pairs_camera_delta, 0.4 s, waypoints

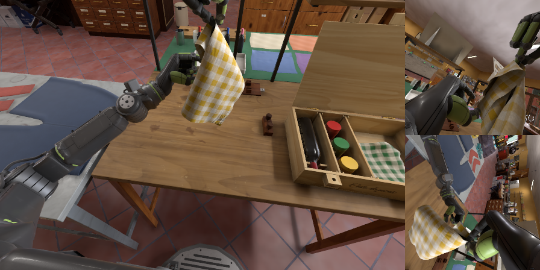R 16 -227 347, 32 15 94, -91 -23 35, 0, tips 14 31 123, 18 43 123, 6 45 62, -10 43 56, -22 42 51. L 6 -182 488, 99 -3 11, 4 99 -14, 12, tips 15 -27 124, 16 -66 125, 6 -44 74, -10 -40 66, -21 -39 59. Base. Head 8 50. Camera 533, 0 -64 -77

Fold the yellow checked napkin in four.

R: position x=+0 y=+0 z=+0 thumb thumb_x=+3 thumb_y=+17 thumb_z=-5 index index_x=+4 index_y=-15 index_z=-8 middle middle_x=+0 middle_y=+0 middle_z=+0 ring ring_x=+0 ring_y=+0 ring_z=+0 little little_x=+1 little_y=-1 little_z=+0 | L: position x=+2 y=+0 z=+0 grip=+1 thumb thumb_x=+0 thumb_y=+0 thumb_z=+0 index index_x=+0 index_y=+0 index_z=+0 middle middle_x=+0 middle_y=+0 middle_z=-1 ring ring_x=+0 ring_y=+0 ring_z=-1 little little_x=+0 little_y=+0 little_z=+0 | base forward=+0 left=+0 turn_left=+0.0 | head pan=+0.1 tilt=+0.0
